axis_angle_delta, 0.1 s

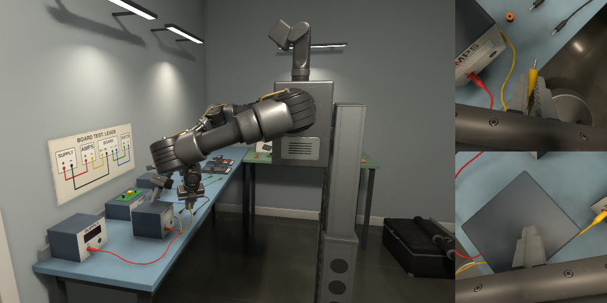R 671 -9 135, 27 46 -85, 86 -50 1, 0. L 503 -22 119, 25 -38 -89, -83 -55 0, 11. Base. Camera 75 1040 630, 22 -95 -22, -97 -23 -1

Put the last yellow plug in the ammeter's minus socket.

right position: 0.0 0.0 -0.7; rotation: -0.72 0.67 -0.17 0.5
left position: -1.2 0.7 -2.3; rotation: 0.14 0.12 0.98 16.8; gripper: 0.0
base: 0.0 0.0 0.0
